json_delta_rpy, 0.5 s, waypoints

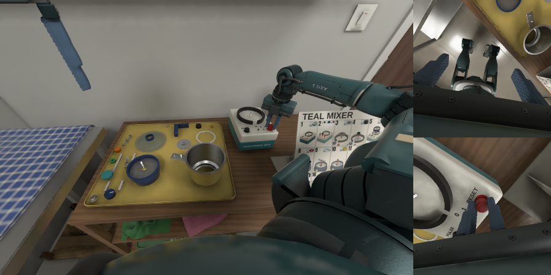R 361 -568 908, 0 0 -100, -96 -28 0, 20. L 351 33 1225, 0 0 -100, 0 -100 0, 110. Base. Head -35 42. Camera 98 -48 1299, 61 -43 -67, -57 -82 0

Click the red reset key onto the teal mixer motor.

{"right": {"position": {"x": 0.5, "y": -0.3, "z": -12.5}, "grip": 0.10}, "base": {"forward": 0.1, "left": 0.2, "turn_left": 0.0}}
